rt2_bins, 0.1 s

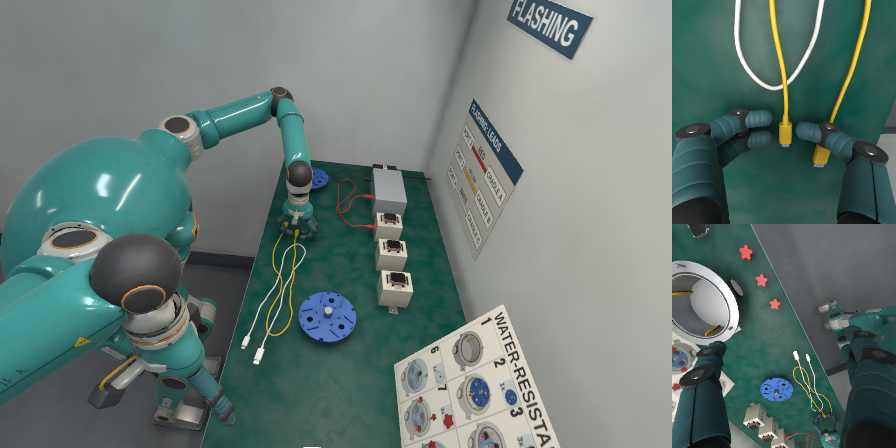R 337 -428 278, -1 0 -100, -90 43 0, 126, tips 0 -75 146, 12 74 147, -12 74 147. L 424 181 -1, -1 0 -100, -100 7 1, 22, tips 0 21 129, 12 -19 131, -12 -19 130. Base. Camera 499 -629 769, 4 76 -65, 99 3 10

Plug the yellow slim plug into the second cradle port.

0 128 128 128 128 128 128 0 128 128 128 128 128 128 128 128 128 128 128 128 128 128 128 221 128 124 128 128 132 128 128 132 128 128 128 128
